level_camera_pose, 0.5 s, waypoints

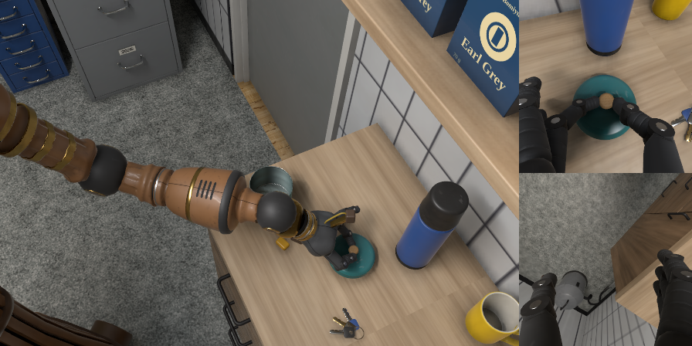R -34 823 -206, 0 100 0, 34 0 94, 126, tips 0 -75 145, 23 74 147, 0 74 147, -23 74 147. L 189 1010 423, 69 72 -1, -1 0 -100, 14, tips 0 18 144, 23 -86 142, 0 -14 146, -23 -87 141. Camera 1057, 0 86 52, 100 0 0
R491706199500600500534500594126t500500500i500500500m500500500r500500500 L547752356569572499499500400014t500500500i500500500m500500500r500500500

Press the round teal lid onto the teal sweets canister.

L542736362569572505507500400001t500478489i500508504m500534481r500499499
